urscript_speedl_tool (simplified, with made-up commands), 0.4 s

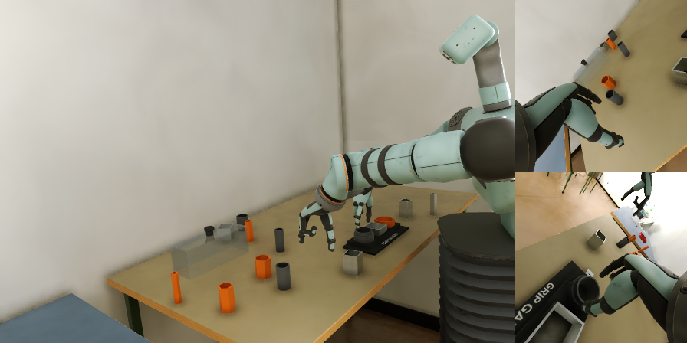R 287 431 1182, 0 100 0, -67 0 -75, 36, tips 13 7 104, 13 72 105, 5 38 53. L 103 357 871, 0 100 1, 72 0 -69, 47, tips 13 1 105, 12 -80 105, 5 -37 62. Base. Camera 507, -2 20 98, 100 8 0

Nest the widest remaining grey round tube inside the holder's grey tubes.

right: speedl(in_tool([-0.113, -0.080, -0.121, 0.00, 0.00, 0.34]), a=5)
right: rq_move(123)
right: set_thumb([0.000, -0.004, 0.000])
right: set_index([0.000, 0.003, 0.000])
right: set_middle([0.000, 0.000, 0.016])
left: speedl(in_tool([0.000, 0.000, 0.000, 0.00, 0.00, 0.00]), a=5)
left: rq_move(107)
left: set_thumb([0.000, 0.000, 0.000])
left: set_index([0.000, 0.000, 0.000])
left: set_middle([0.000, 0.000, 0.000])
set_base([0.000, 0.000, 0.000])
